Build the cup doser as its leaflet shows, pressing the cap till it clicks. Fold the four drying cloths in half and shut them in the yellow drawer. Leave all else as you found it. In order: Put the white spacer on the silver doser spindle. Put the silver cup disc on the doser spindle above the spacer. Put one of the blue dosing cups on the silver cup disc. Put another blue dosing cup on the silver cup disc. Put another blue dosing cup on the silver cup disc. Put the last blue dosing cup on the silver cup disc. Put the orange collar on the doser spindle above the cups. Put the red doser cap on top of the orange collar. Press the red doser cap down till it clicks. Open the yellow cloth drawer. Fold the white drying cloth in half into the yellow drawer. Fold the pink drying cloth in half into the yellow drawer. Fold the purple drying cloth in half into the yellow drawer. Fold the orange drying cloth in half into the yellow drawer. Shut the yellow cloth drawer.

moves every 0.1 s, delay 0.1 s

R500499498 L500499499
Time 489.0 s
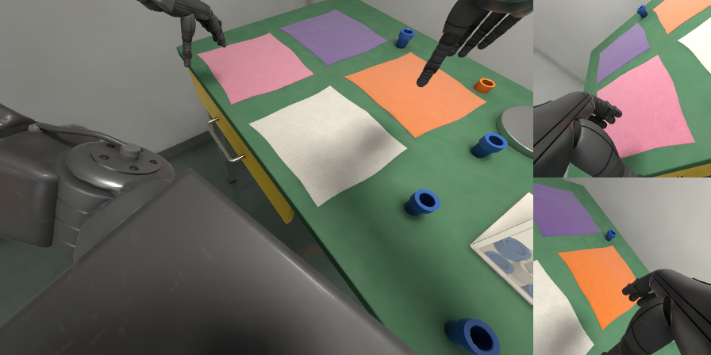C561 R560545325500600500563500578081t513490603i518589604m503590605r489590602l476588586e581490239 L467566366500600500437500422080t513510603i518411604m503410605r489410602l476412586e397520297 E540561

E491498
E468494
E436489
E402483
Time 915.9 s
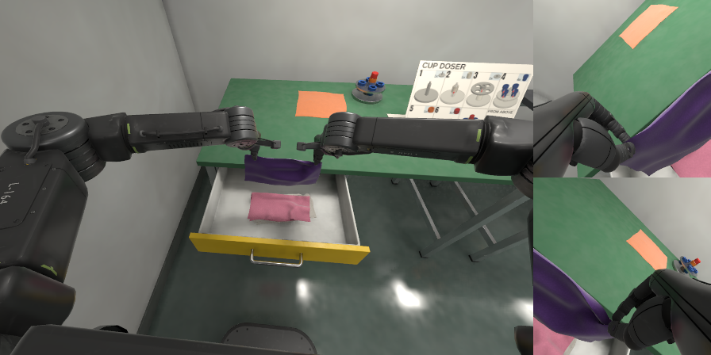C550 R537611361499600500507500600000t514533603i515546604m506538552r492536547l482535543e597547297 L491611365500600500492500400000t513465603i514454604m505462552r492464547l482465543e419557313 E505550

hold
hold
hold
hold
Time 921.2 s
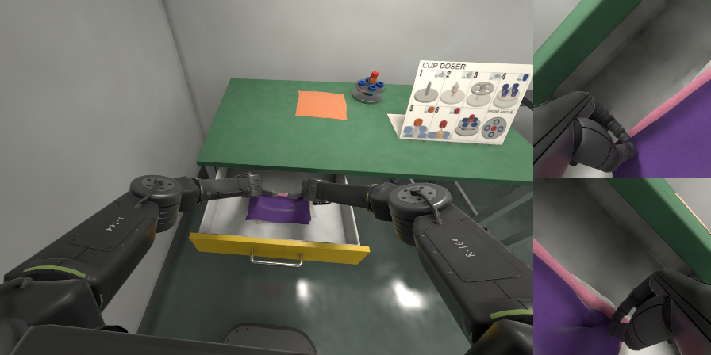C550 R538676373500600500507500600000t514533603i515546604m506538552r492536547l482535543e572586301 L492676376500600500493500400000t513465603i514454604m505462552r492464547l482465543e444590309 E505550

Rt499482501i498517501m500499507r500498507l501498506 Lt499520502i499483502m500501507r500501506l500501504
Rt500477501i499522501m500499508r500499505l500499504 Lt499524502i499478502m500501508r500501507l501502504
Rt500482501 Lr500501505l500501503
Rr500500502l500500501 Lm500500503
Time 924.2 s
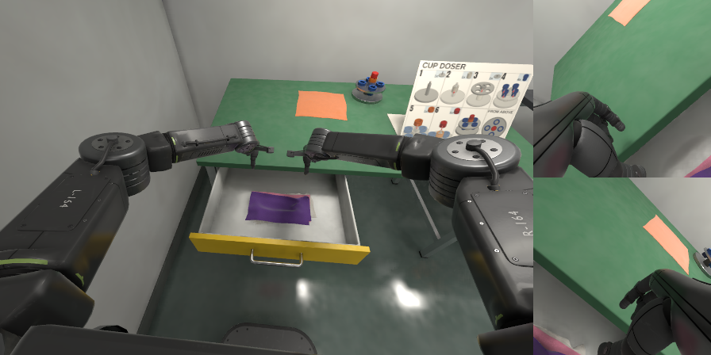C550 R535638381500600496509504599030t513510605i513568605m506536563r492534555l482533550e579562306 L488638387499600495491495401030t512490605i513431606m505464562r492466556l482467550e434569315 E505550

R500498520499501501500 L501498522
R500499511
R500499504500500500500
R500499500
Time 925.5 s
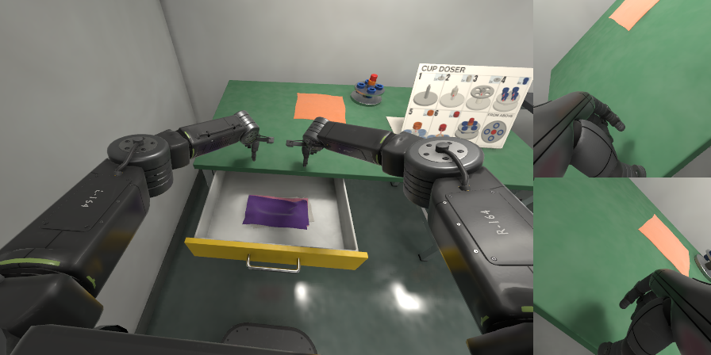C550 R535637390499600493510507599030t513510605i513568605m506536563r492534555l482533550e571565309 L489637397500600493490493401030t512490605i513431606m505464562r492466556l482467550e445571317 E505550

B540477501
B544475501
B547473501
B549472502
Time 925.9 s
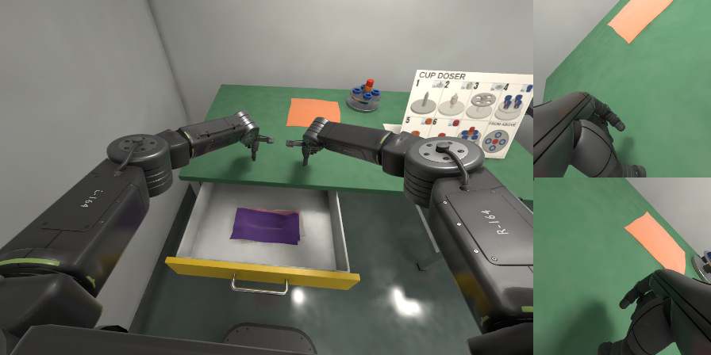C550 R535637389499600493510507599030t513510605i513568605m506536563r492534555l482533550e570565308 L489637396499600493490493401030t512490605i513431606m505464562r492466556l482467550e444571317 E505550

B551471502
B552470502
B552470501
B551471501
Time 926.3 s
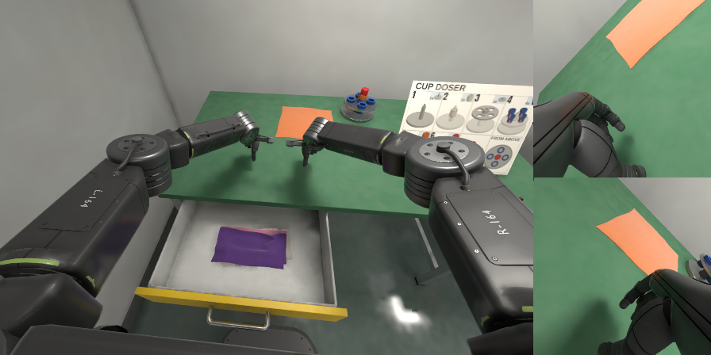C550 R535637389499600493510507599030t513510605i513568605m506536563r492534555l482533550e570565308 L489637396499600493490493401030t512490605i513431606m505464562r492466556l482467550e444571316 E505550

B549472501
B546474502
B542476502
B538479501
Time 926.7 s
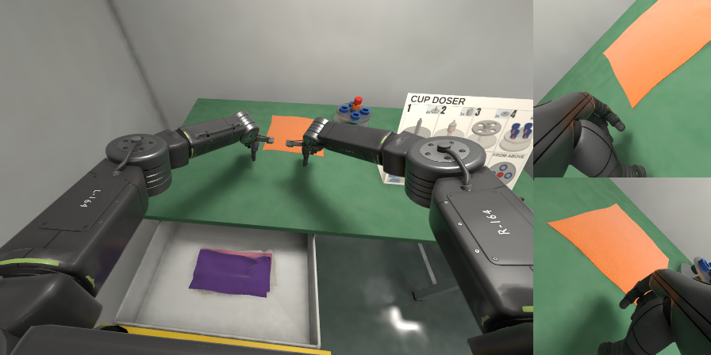C550 R535637389499600493510507599030t513510605i513568605m506536563r492534555l482533550e570564307 L489638396499600493490493401030t512490605i513431606m505464562r492466556l482467550e443571316 E505550

B533481501
B527485501
B520488501
B514492500
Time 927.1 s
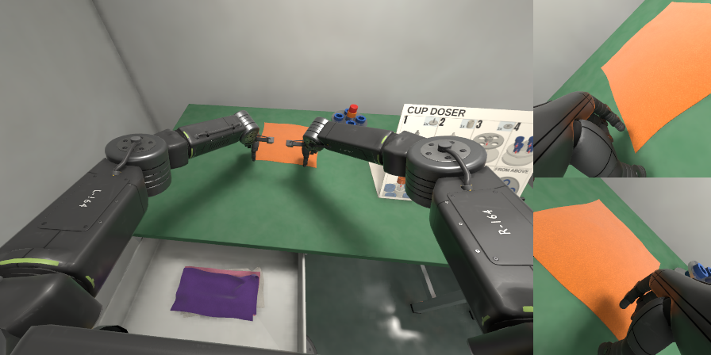C550 R535637389499600493510507599030t513510605i513568605m506536563r492534555l482533550e570564307 L488638395499600493490493401030t512490605i513431606m505464562r492466556l482467550e443570316 E505550

B507496500
hold
hold
R501503498 L501503498
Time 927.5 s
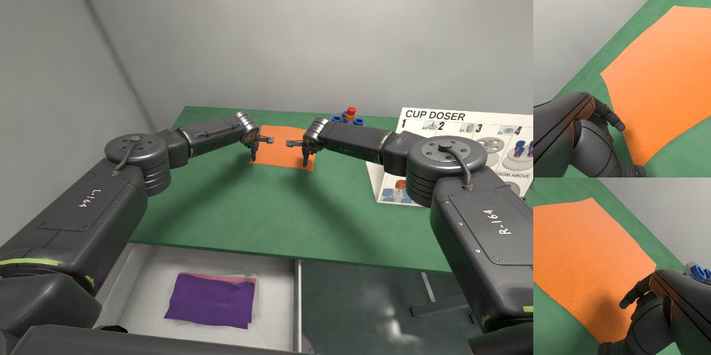C550 R535637389499600493510507599030t513510605i513568605m506536563r492534555l482533550e570564307 L489637395499600493490493401030t512490605i513431606m505464562r492466556l482467550e443570316 E505550

R504509499 L504508499500501500500
R507515499500501500500 L507514500
R508517498 L508517501500501500500
R507516498 L508516500
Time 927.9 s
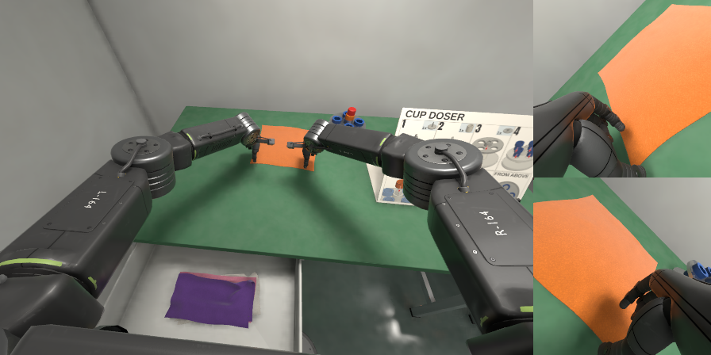C550 R536639389499600493510507599030t513510605i513568605m506536563r492534555l482533550e570566308 L489639396499600493490493401030t512490605i513431606m505464562r492466556l482467550e446572316 E505550

R506514497500501500500 L506514499501501500500
L503508498
R502504498 L502504498
hold
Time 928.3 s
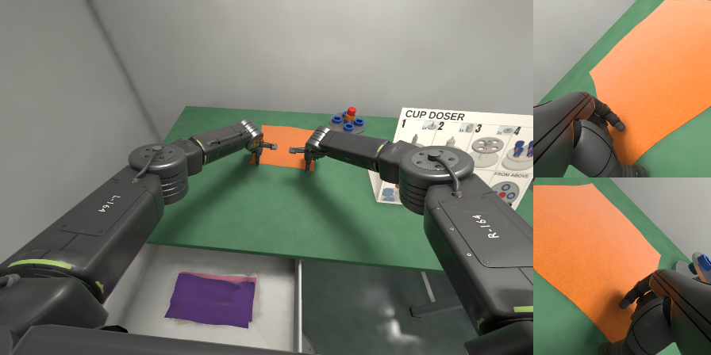C550 R538645389499600493512507599030t513510605i513568605m506536563r492534555l482533550e570569307 L492645397500600493488493401030t512490605i513431606m505464562r492466556l482467550e451575315 E505550

L499499498500500500500
hold
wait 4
L500498497
hold
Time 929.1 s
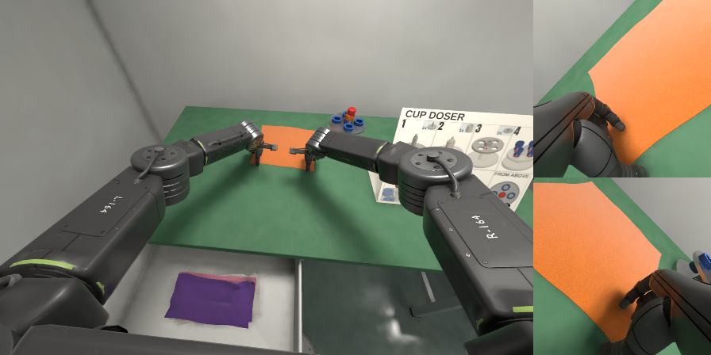C550 R538645389499600493512507599030t513510605i513568605m506536563r492534555l482533550e569569307 L492645397499600493488493401030t512490605i513431606m505464562r492466556l482467550e451576315 E505550

hold
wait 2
R500500498 L500499498
R500501498 L500500498
R500502498 L500502498
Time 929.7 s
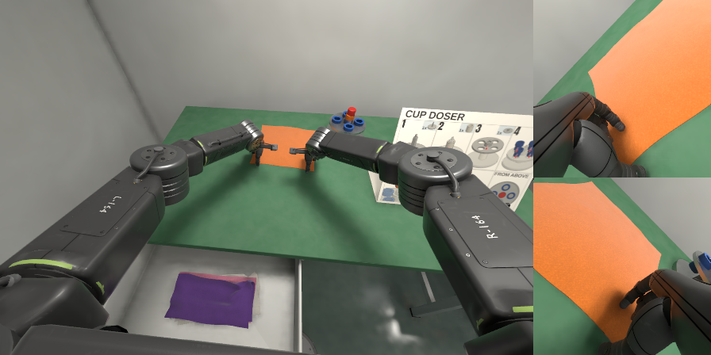C550 R538645389499600493512507599030t513510605i513568605m506536563r492534555l482533550e569569307 L492645397499600493488493401030t512490605i513431606m505464562r492466556l482467550e451576315 E505550

R500502498
L500502497
R500502498 Li500500499
hold
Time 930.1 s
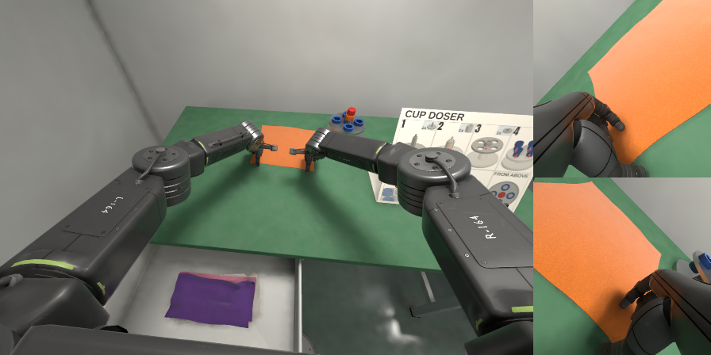C550 R538645389499600493512507599030t513510605i513568605m506536563r492534555l482533550e569570308 L492645397500600494488494401030t512490605i513431606m505464562r492466556l482467550e452576316 E505550

hold
R500503498 Li500502500
hold
R500502498 L499501498
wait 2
R500502497 Li500502501
R500502496 L499502496
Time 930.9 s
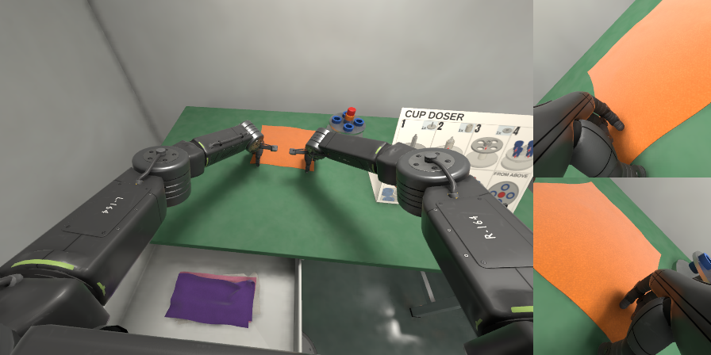C550 R538646390499600494512506599029t513510605i513568605m506536563r492534555l482533550e569570308 L492646397500600494488494401030t512490605i512431605m505464562r492466556l482467550e452576316 E505550

R500502494i500501501 L499502493i500503501
R499502491 L499502490
R499502488 L498502487i501504500
R499503485i500497500 L498502484
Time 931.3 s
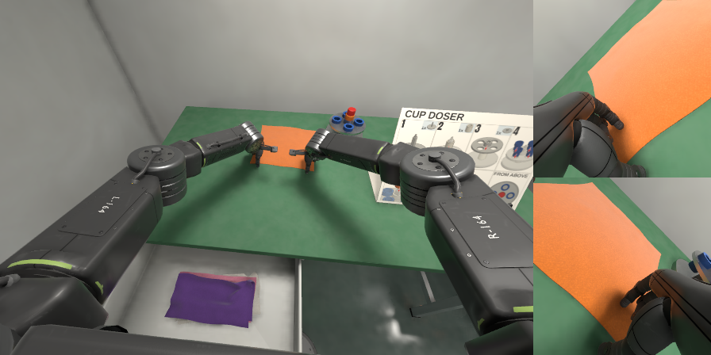C550 R538645388499600494512506599032t513510605i512572606m506536563r492534555l482533550e570569308 L492646396500600494488494401032t512490605i512427606m505464562r492466556l482467550e450576316 E505550

R499502483 L497501481i501509500
R499501482i501490500 L498501479i501511500
R499501481i501487500 L498501479i501512499
R499501481i501487500 L498501480i501511499
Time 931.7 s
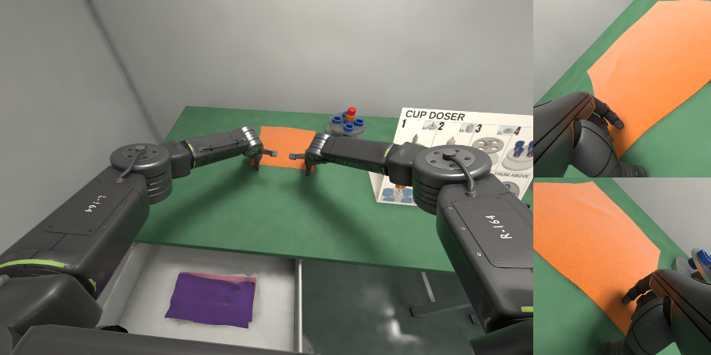C550 R538645384499600494512506599033t513510605i512575605m506536563r492534555l482533550e575567306 L492645390499600495488495401031t512490605i513429606m505464562r492466556l482467550e443575315 E505550

R498501482i501488499 L498501480
R498501482 L498501481
R498501482499500500500i501491499 L498501481i500503500
R499501482 L498501481i500502500
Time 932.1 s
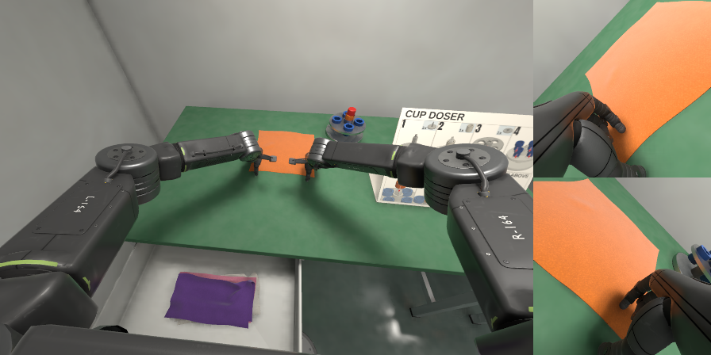C550 R537646378499600494512506599028t513510605i513566605m506536563r492534555l482533550e578566306 L491646385499600494488494401028t512490605i513435605m505464562r492466556l482467550e437575315 E505550

R499501483i500496500 L498501481i500502500
R499501484 L498501481i500502500
R499501485i500498501 L498501483i500502500
R499502487i500499501 L498502486
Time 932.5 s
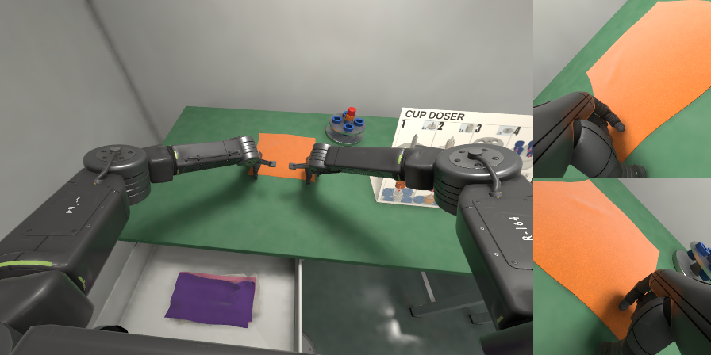C550 R537646374499600494512506599028t513510605i513565605m506536563r492534555l482533550e582565305 L491646379499600494488494401029t512490605i512433605m505464562r492466556l482467550e433574314 E505550

R499502489 L499502489
L499502492i501503500
hold
R500503496 Li501506500
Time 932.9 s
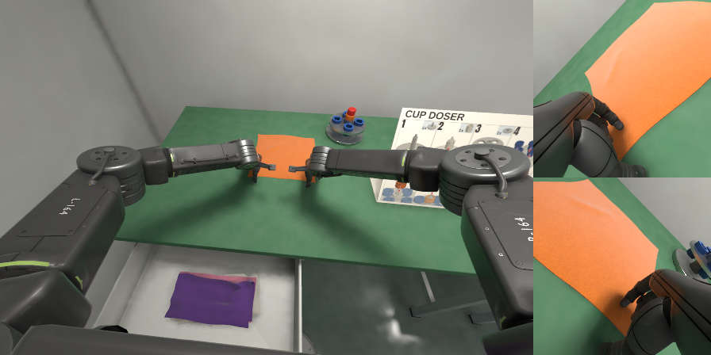C550 R537645372499600494512506599031t513510605i512571606m506536563r492534555l482533550e583565304 L491646377500600494488494401031t512490605i512429605m505464562r492466556l482467550e430575313 E505550

Ri501492499
Ri501491499 Li501508500
Ri501490499
Li501509500
Li501510500
Ri501491500
R500502495 L500502496i501510500
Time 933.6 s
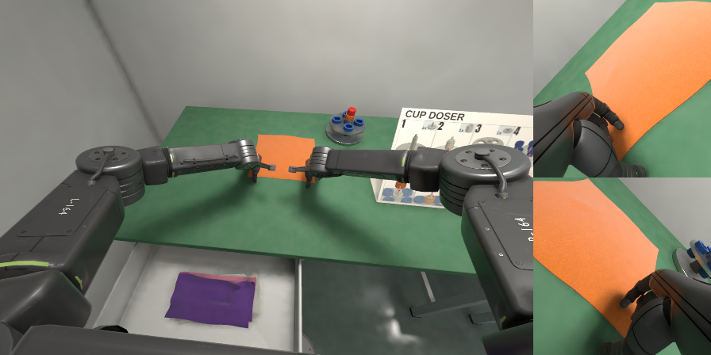C550 R537646371499600494512506599030t513510605i513570605m506536563r492534555l482533550e584565304 L490646377500600494488494401030t512490605i512430605m505464562r492466556l482467550e430575313 E505550

R499502493 L500502493
R499503490 L499502490i501509500
R499503486i500491500 L499502486
R498502483 L498502483
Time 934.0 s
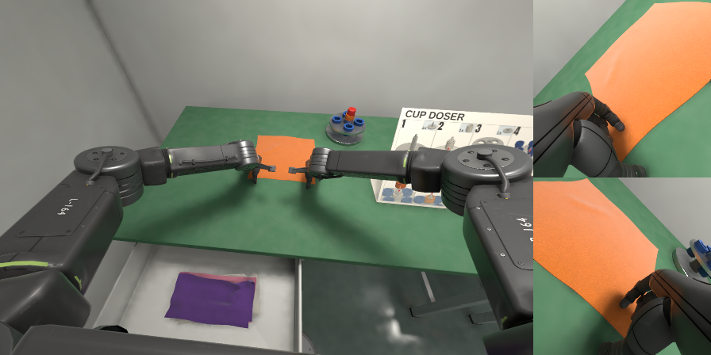C550 R537646370499600494512506599030t513510605i513569605m506536563r492534555l482533550e584565304 L490646376500600494488494401030t512490605i512432606m505464562r492466556l482467550e429575313 E505550

R498502480 L498502480
R498502479i501490499 L498502478
R498502478 L498501477i501508499
R498502478 L498501477
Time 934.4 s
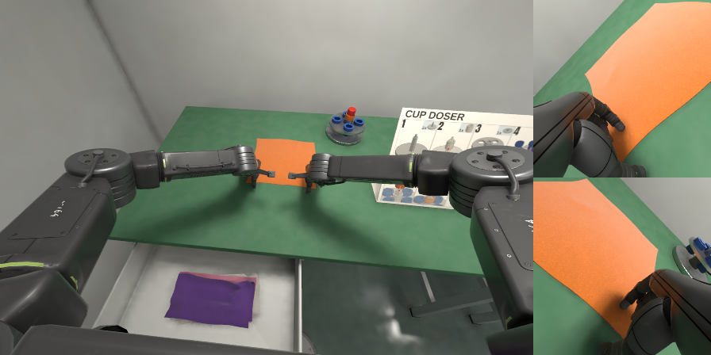C550 R536646365499600494512506599029t513510605i512567605m506536563r492534555l482533550e587564303 L490646370500600495488495401029t512490605i513432606m505464562r492466556l482467550e426575312 E505550

R498501478 L497501477
R498501478i501494500 L498501478i500504500
R498501478i501495500 L498501478i500502500
R498501479i501496500 L498501479i500501500
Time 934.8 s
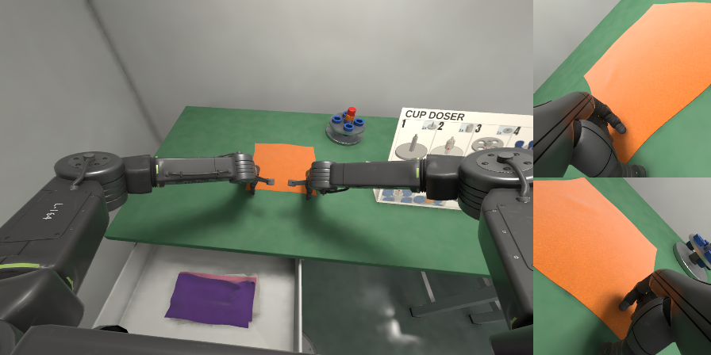C550 R536646358499600494512506599028t513510605i513565605m506536563r492534555l482533550e589564301 L489646363500600494488494401027t512490605i513436605m505464562r492466556l482467550e422575310 E505550

R498501480i501497500 L498501480i500501500
R498501483 L498502482i500501500
R499502486i501497500 L498502485
R499502490i500497500 L499502489i501503500
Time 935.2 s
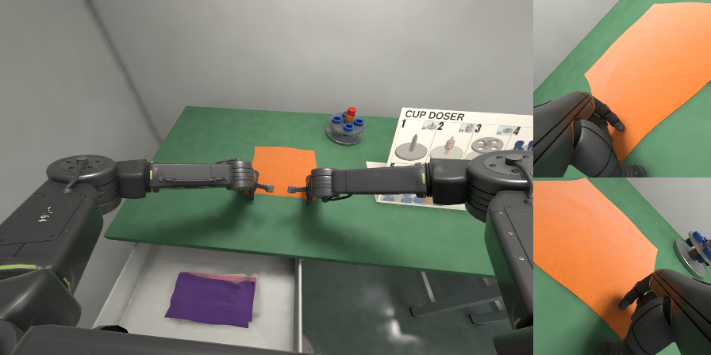C550 R535646353499600494512506599029t513510605i513567605m506536563r492534555l482533550e592564300 L489646357500600494488494401030t512490605i512431605m505464562r492466556l482467550e419576309 E505550

hold
R500502495 Li501506500
Li501507500
Ri500493499 Li501508500
Li501509500
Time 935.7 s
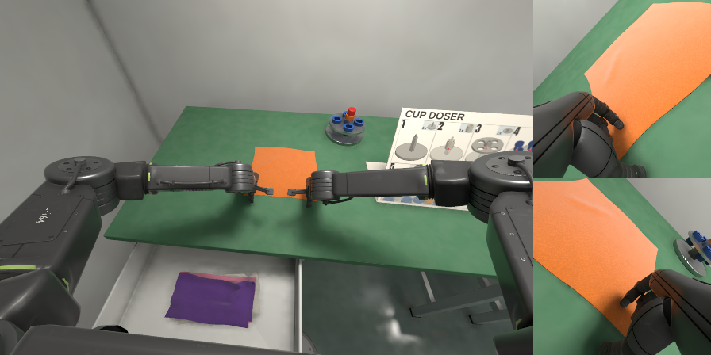C550 R535646351499600494512506599030t513510605i513570606m506536563r492534555l482533550e593564300 L489646356500600494488494401031t512490605i512428605m505464562r492466556l482467550e418576309 E505550

Ri500493499
Li501510500
R500501498 L500501497
R500497499 L500497498i501510499
R501492500i501495500 L500492500i501510499
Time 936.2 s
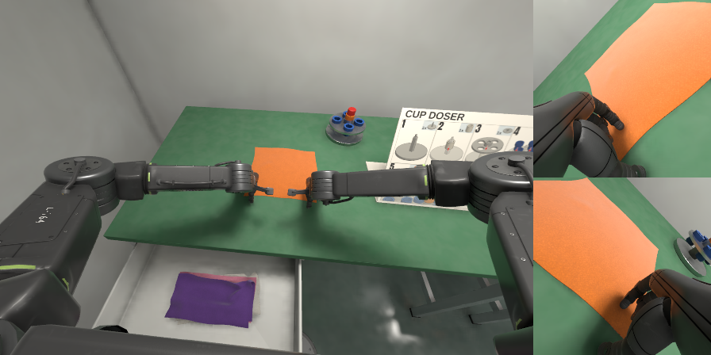C550 R535646351499600494512506599029t513510605i512568605m506536563r492534555l482533550e593564300 L489646356500600494488494401030t512490605i512430605m505464562r492466556l482467550e418576308 E505550

R501488504499500500500 L501488505499501500500
R502486509i500503501 L501487509i500496501
R503490514500500500500i499505501 L502490515i499493501
R504494519501500499500 L502495520501500500500
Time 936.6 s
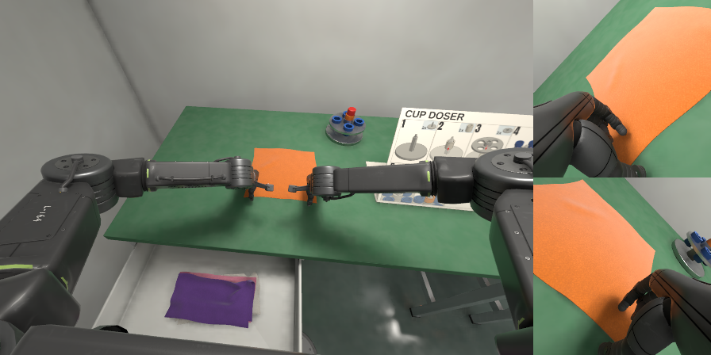C550 R535643352499600493512507599027t513510605i513564605m506536563r492534555l482533550e593562300 L489643357499600493488493401026t512490605i513438605m505464562r492466556l482467550e418575309 E505550

R504498524502500499500 L504497525502500500500i499497500
R505499529503500499500 L505498529503499500500i500498500
R505499531503500500500 L505498533i500499500e520498508
R505499533503500500500 L505499534503500500500e522498508
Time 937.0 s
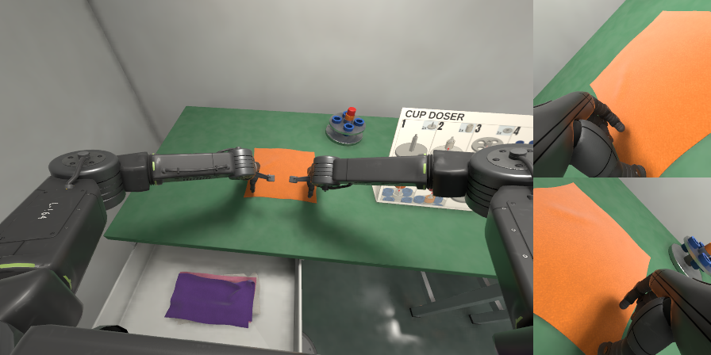C550 R537642360500600494512506599029t513510605i512568606m506536563r492534555l482533550e590562301 L490642365499600494488494401029t512490605i512432606m505464562r492466556l482467550e422574311 E505550

R506499533503499500500 L504499535503500500500e523498508
R505499532503499500500 L504499533503500500500
R505501529 L504501530
R504503525502500500500 L504503526
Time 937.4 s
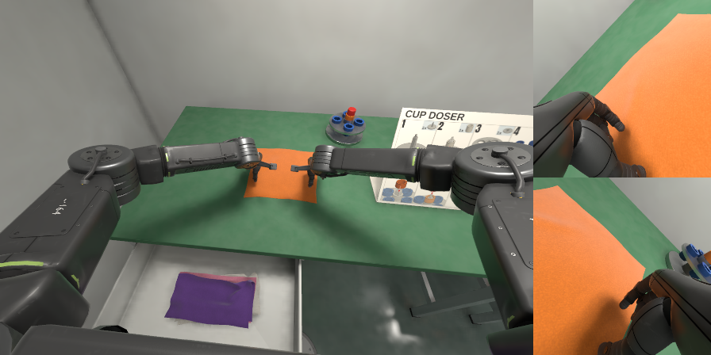C550 R538642371500600497511503599029t513510605i512568606m506536563r492534555l482533550e586563303 L491642376499600496488496401029t512490605i512432606m505464562r492466556l482467550e429574313 E505550

R503504519 L503504520
R502504514 L502505515
R501503508
hold
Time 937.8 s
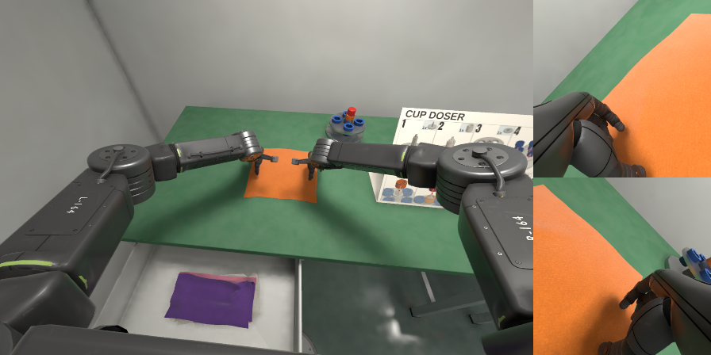C550 R539643379500600498511502599029t513510605i512568606m506536563r492534555l482533550e582565304 L492643384499600497488497401029t512490605i512432606m505464562r492466556l482467550e435575314 E505550

L500500500
hold
L500499499501500500500
hold
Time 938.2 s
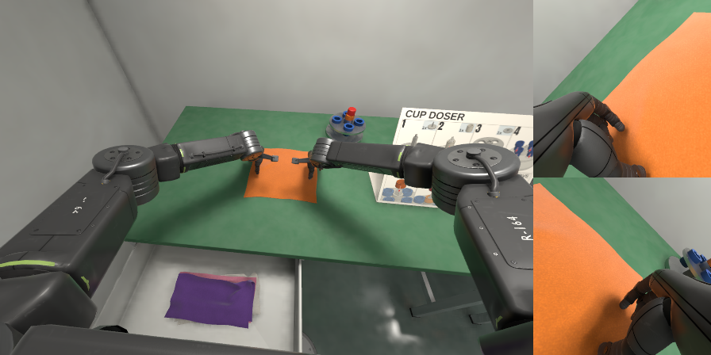C550 R540643380500600498511502599029t513510605i512568606m506536563r492534555l482533550e581565305 L492643385499600498488498401029t512490605i512432606m505464562r492466556l482467550e436575314 E505550

hold
hold
R500503498 L500504499501499499500
R499507498501500500500 L500507500
L500507500
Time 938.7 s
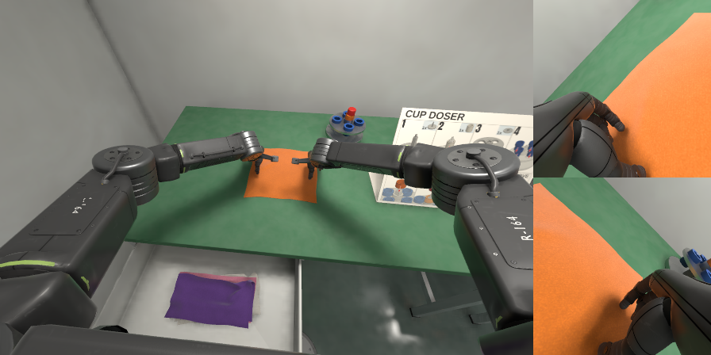C550 R540644380500600498511502599029t513510605i512568606m506536563r492534555l482533550e581565305 L492644386499600498488498401029t512490605i512432606m505464562r492466556l482467550e436575314 E505550

L500504499
hold
hold
hold
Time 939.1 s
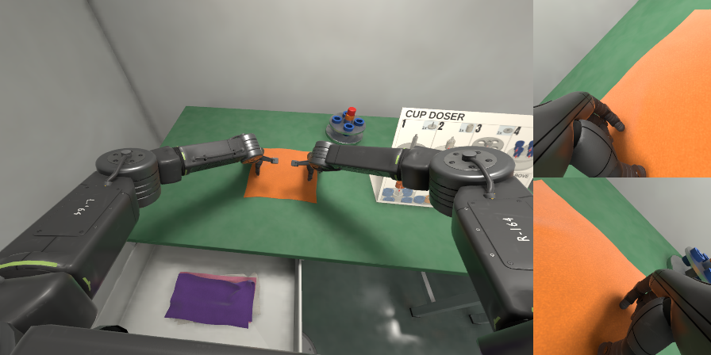C550 R539645380500600499511501599029t513510605i512568606m506536563r492534555l482533550e580567305 L493646386500600499489499401029t512490605i512432606m505464562r492466556l482467550e437577314 E505550

hold
hold
hold
L500500500
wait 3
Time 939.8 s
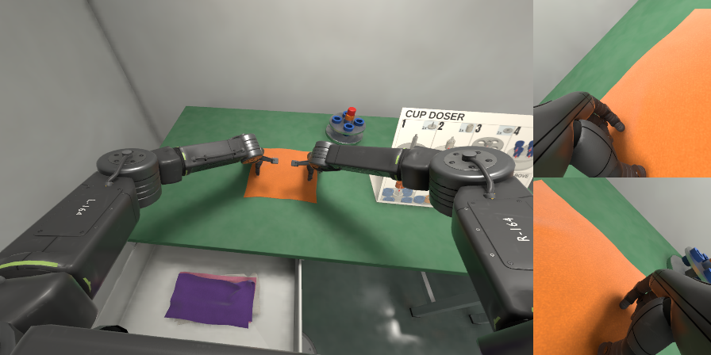C550 R539645380500600499511501599029t513510605i512568606m506536563r492534555l482533550e580567305 L493646386500600499489499401029t512490605i512432605m505464562r492466556l482467550e437577314 E505550

R500500499
R500501499 L500500499
R500502499 L500501499i500499500
R500503499
R500504499 L499502498i500498500
hold
